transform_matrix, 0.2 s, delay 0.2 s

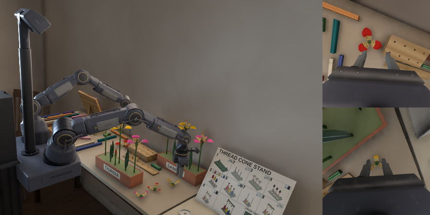R 600 -488 71, 0 0 -100, -48 -88 0, 32. L 637 46 134, 17 5 -99, 25 -97 0, 56. Base. Camera -552 -1445 925, 68 67 -30, 72 -69 8
right matrix: 0.876 -0.482 -0.001 0.600 -0.482 -0.876 -0.001 -0.488 0.000 0.002 -1.000 0.071; gripper: 0.032
left matrix: 0.955 0.247 0.166 0.637 0.243 -0.969 0.046 0.046 0.172 -0.004 -0.985 0.134; gripper: 0.056
base: 0.000 0.000 0.000

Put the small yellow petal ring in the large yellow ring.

right matrix: 0.876 -0.482 -0.001 0.600 -0.482 -0.876 -0.001 -0.489 0.000 0.002 -1.000 0.070
left matrix: 0.865 0.467 0.183 0.676 0.457 -0.884 0.095 0.096 0.207 0.001 -0.978 0.079
